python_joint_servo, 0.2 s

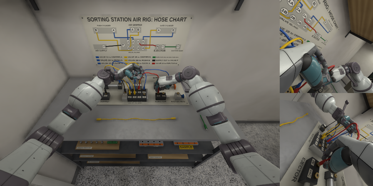R joints 39 28 -19 91 73 -73 -68, 731 -149 96, 35 17 -92, 9 97 22, 0, tips 20 51 152, 36 74 156, 8 61 151. L joints 47 28 -37 83 120 -47 0, 721 -22 230, -34 -92 -20, -90 38 -21, 0, tips 24 -47 134, 28 -65 136, 9 -56 79. Torso joints 563. Base. Head 0 45. Camera 115 1 666, 71 0 -71, 0 -100 0
right.servo_j([0.685, 0.482, -0.340, 1.592, 1.273, -1.277, -1.192])
right.gripper.move(0.000)
right.move_thumb(0.020, 0.051, 0.152)
right.move_index(0.036, 0.074, 0.156)
right.move_middle(0.008, 0.061, 0.151)
left.servo_j([0.815, 0.487, -0.650, 1.444, 2.092, -0.819, -0.001])
left.gripper.move(0.000)
left.move_thumb(0.024, -0.047, 0.134)
left.move_index(0.028, -0.065, 0.136)
left.move_middle(0.009, -0.056, 0.079)
torso.move(0.563)
base.move(0.000, 0.000, 0.000)
head.move(-0.001, 0.785)

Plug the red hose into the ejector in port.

right.servo_j([0.678, 0.475, -0.330, 1.560, 1.300, -1.272, -1.217])
right.move_thumb(0.026, 0.082, 0.138)
right.move_index(0.031, 0.053, 0.148)
right.move_middle(0.007, 0.052, 0.146)
left.servo_j([0.819, 0.484, -0.649, 1.440, 2.093, -0.821, -0.002])
left.move_thumb(0.028, -0.071, 0.119)
left.move_index(0.033, -0.043, 0.120)
torso.move(0.562)
